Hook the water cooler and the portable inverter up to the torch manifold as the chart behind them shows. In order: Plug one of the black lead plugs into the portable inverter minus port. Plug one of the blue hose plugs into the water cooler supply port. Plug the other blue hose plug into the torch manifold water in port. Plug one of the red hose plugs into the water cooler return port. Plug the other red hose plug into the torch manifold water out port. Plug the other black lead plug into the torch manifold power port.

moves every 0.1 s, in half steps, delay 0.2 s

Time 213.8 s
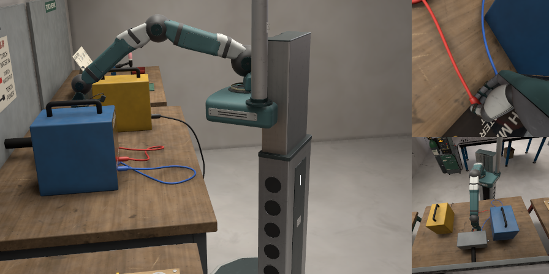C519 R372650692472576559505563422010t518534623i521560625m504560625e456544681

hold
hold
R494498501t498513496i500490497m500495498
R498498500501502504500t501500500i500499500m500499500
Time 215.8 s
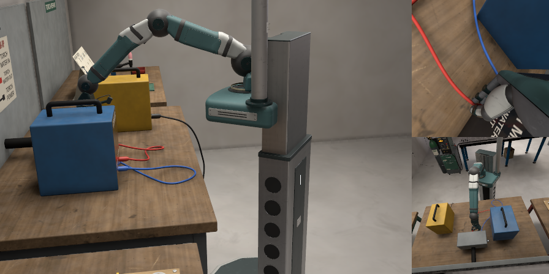C519 R377650693479577561490560421006t516533624i522550626m505559624e458538682

R485494496i496473485
R481496495m500488495
R473496494t505539480
R467498493i496472484m500487494
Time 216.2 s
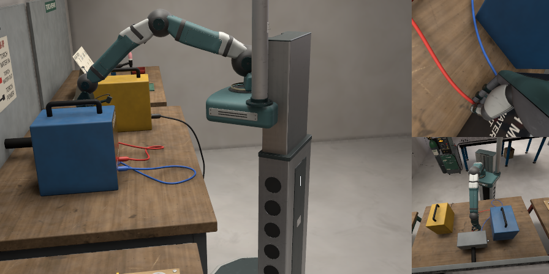C519 R377649692479577560490560420006t516534624i522551626m505559624e458539682

R469498493
hold
R477494497
hold
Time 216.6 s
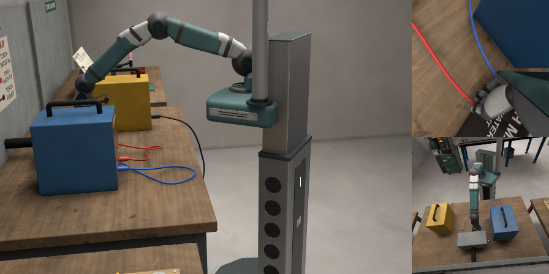C519 R375650692479577560490560420005t516534624i522551626m504558624e457541682

hold
R490496500500500502500
R500498500500500500500t504538481i496473486
R500500500500500500500t503529488i497481491m501493497
R500498500t500507497i499501497m501502499
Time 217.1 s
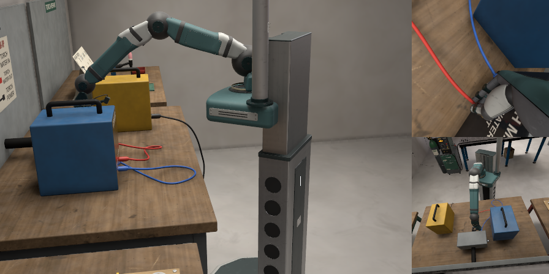C519 R375650692480577560489560420005t516535624i522551626m504558625e457540682

R498498500t500493501i499514500m500509501
Rt500490500i499519500m500509500
Rt499489501i500514499m500508501
Rt499495500i500505499m500503500
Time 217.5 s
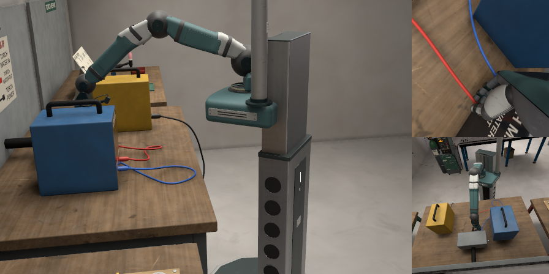C519 R375649692480577560489560420015t516532624i521560626m504564625e457540682

Ri500499500
R502498500m500499500
R503488493t500501500
R508476485500498500500i500499500
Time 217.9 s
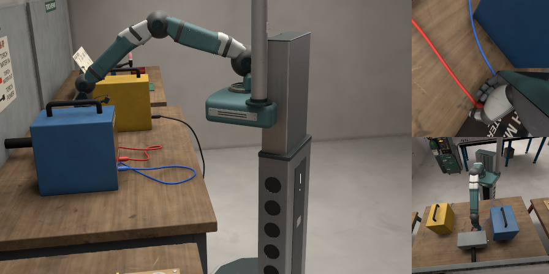C519 R375649692480577560490560420029t515525624i521569626m504569625e457540682

R513462478500496500500
R516454473500494500500
R516454473
R515462477500496498500
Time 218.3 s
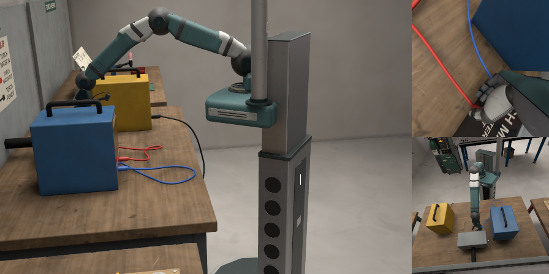C519 R377644688478577560491560420027t515526624i521568626m504568625e460533680

R508478487
R503492495
hold
hold
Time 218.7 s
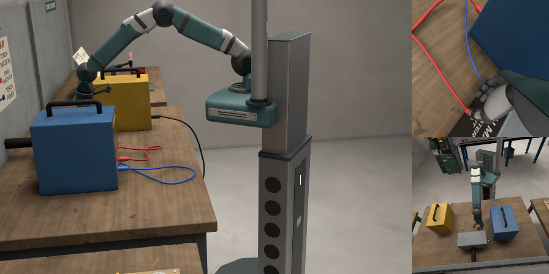C519 R379637684477577559493560420027t515526624i521568626m504568625e463529678

R516494510500504500500t500494500i500506500m500506500
R536486523498510500500t500493500m500507500
R560478537498516500500i500505500m500505500
R578472549498520500500
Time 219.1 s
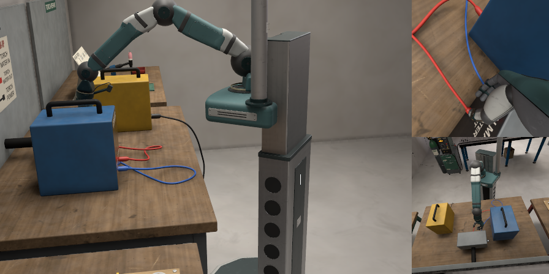C519 R383636686479577560491559420036t515522624i521572626m504573625e465526679

R594470558498522500500
R601470563498524500500
R605474567498526502500
R606476569498526502500
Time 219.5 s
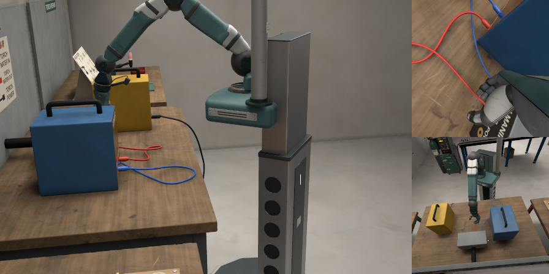C519 R404630699488578561476558422040t515519624i521574626m504574625e476513684

R606480571498528502500
R606482571498528502500
R606486573498528502500
R605490575500528502500
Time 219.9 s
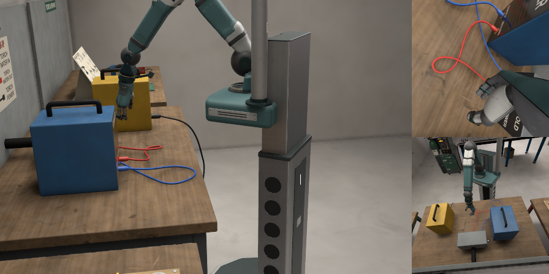C519 R426626712498579562460556427040t515519624i521574626m504574625e491502689

R603494577500532502500
R604496581501534504500
R602498583501536504500
R600502586501538506500
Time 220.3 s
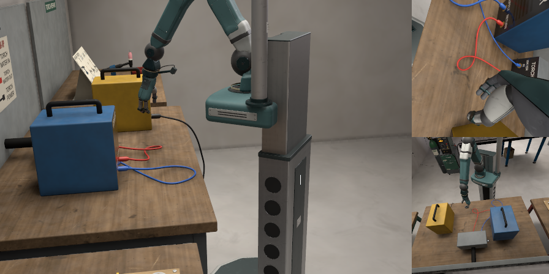C519 R448624727509579561443554439040t515519624i521574626m504574625e503496693

R599510588503540506500
R599516592503542506500
R595522595505542505500
R590528597505540507500
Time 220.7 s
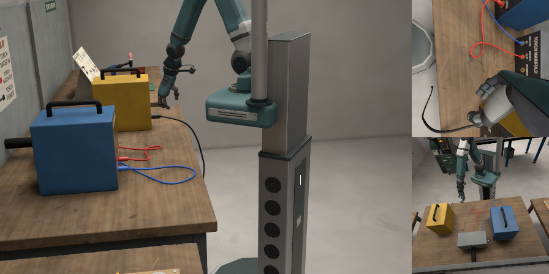C519 R468627743523579557425552459040t515519624i521574626m504574625e511494698

R581534593507536507500
R570538584507532505500
R553534567507524505500
R536526549505516503500
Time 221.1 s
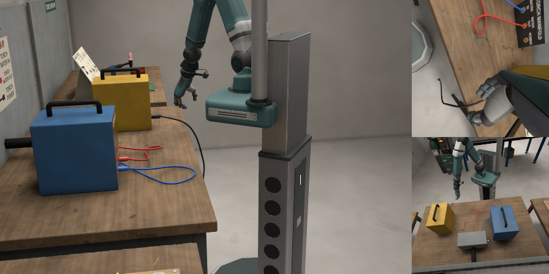C519 R483634759533578553415550480040t515519624i521574626m504574625e512497709

R520514527504508501500
hold
hold
hold
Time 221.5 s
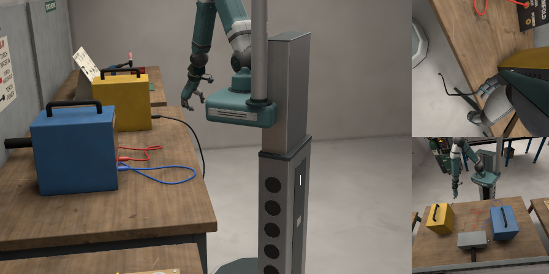C519 R486636764535577553414549486040t515519624i521574626m504574625e512499714

hold
hold
B497500500
B487500500
B473500500
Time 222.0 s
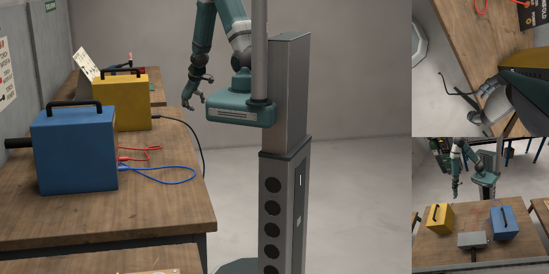C519 R487636764535577553414549486040t515519624i521574626m504574625e512499714

B459500501
B448500502
B440500502
B436500501
